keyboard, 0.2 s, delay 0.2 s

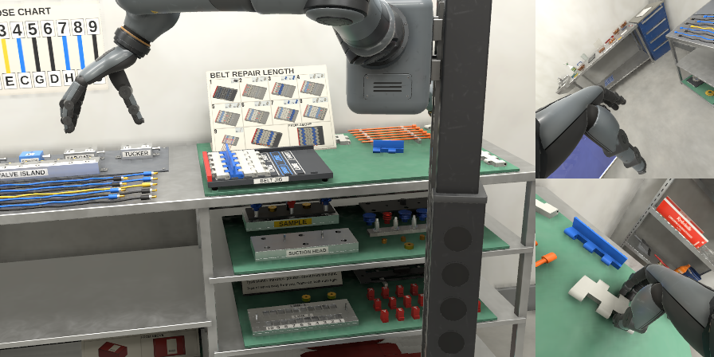R 581 572 2019, 0 100 1, 99 0 15, 35, tips 16 20 124, 26 72 125, 6 71 125, -15 71 121. L -301 247 1128, 0 100 0, 98 0 21, 96, tips 17 13 122, 29 -106 123, 6 -107 125, -18 -107 121. Base. Camera 598, -1 31 95, 100 3 0

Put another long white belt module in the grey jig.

R> x17 thumb 0 7 -1 index -1 -6 -1 middle 0 -3 0
